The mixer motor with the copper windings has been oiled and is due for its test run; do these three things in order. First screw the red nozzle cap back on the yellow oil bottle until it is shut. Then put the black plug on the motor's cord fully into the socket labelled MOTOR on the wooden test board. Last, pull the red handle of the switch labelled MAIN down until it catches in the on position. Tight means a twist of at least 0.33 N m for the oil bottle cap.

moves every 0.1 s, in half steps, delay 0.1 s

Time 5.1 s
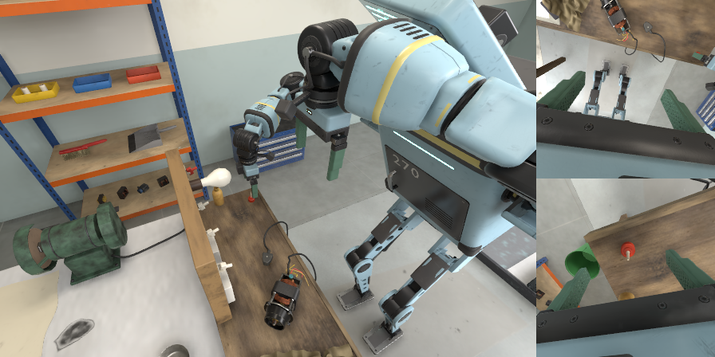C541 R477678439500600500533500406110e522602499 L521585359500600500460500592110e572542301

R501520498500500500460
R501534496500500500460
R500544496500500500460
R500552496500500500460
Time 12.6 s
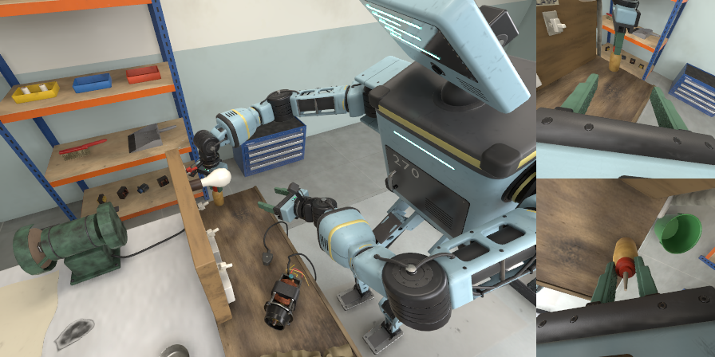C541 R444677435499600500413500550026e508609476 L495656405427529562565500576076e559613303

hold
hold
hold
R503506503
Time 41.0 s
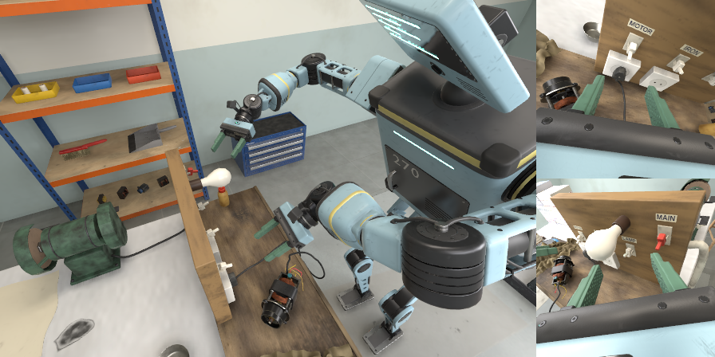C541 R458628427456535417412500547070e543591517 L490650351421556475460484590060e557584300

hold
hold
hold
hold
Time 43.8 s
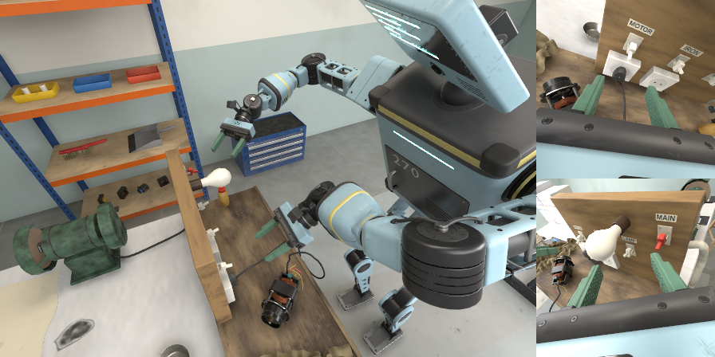C541 R458628427456535417412500547070e543591517 L490650351421556475460484590060e557584300

hold
hold
hold
hold
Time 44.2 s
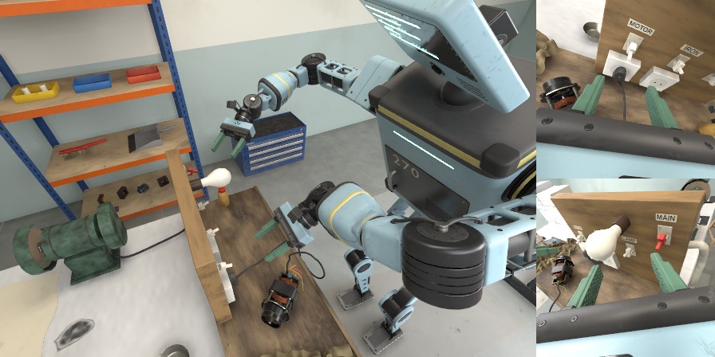C541 R458628427456535417412500547070e543591517 L490650351421556475460484590060e557584300

hold
hold
hold
hold
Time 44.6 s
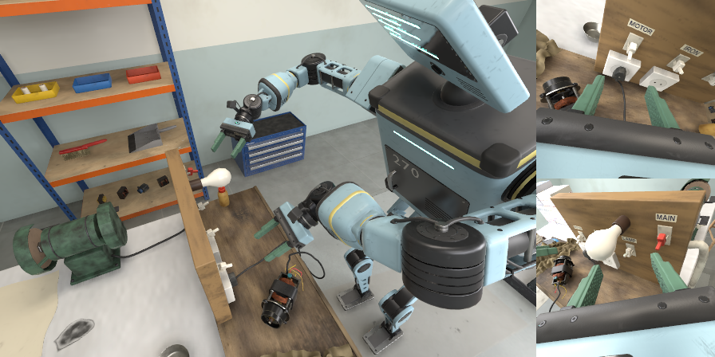C541 R458628427456535417412500547070e543591517 L490650351421556475460484590060e557584300

done
